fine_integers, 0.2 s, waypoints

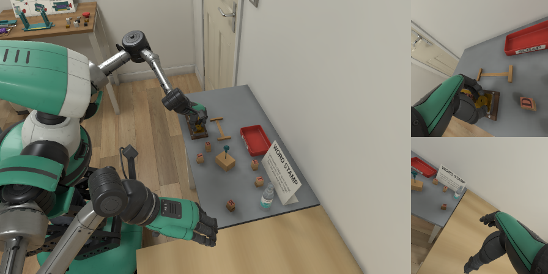R 491 -359 226, 0 0 -100, 100 0 0, 96, tips 15 -12 123, 21 106 124, 4 106 125, -13 107 122, -28 104 102. L 556 152 45, -2 1 -100, -67 -74 1, 22, tips 16 -28 123, 24 -66 125, 6 -66 125, -9 -40 62, -21 -40 56. Camera 520 -605 765, 6 69 -72, 99 -10 -1
49064,-35885,22602,-22212,-22212,4,9600,1496,-1204,12306,2111,10565,12424,395,10633,12532,-1254,10669,12163,-2815,10436,10223,55582,15186,4473,-29280,11372,302,2246,1610,-2842,12341,2404,-6611,12487,634,-6565,12500,-944,-4011,6234,-2090,-3964,5626

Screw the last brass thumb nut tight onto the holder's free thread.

49063,-35888,22603,-22216,-22214,-5,9600,1492,-1200,12307,2112,10562,12425,393,10631,12533,-1256,10666,12164,-2816,10434,10224,55734,15205,4539,-29039,11941,308,2195,1502,-2769,12401,2355,-6445,12548,634,-6275,12549,-1042,-4013,6623,-2089,-3868,5917
